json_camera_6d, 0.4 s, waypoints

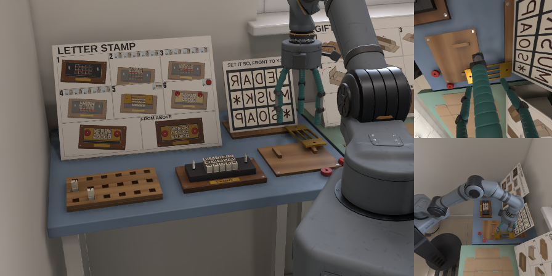R 242 -56 1466, 3 94 35, -73 -22 65, 95. Base. Camera 658, -2 -90 -43
{"arm": {"position": [0.242, -0.056, 1.466], "rotation": [-0.684, 0.275, -0.676, -0.729, -0.222, 0.647], "gripper": 0.095}, "base": [0.000, 0.000, 0.000]}

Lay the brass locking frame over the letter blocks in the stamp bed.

{"arm": {"position": [0.272, -0.045, 1.500], "rotation": [-0.719, 0.270, -0.641, -0.694, -0.231, 0.682], "gripper": 0.095}, "base": [0.000, 0.000, 0.000]}
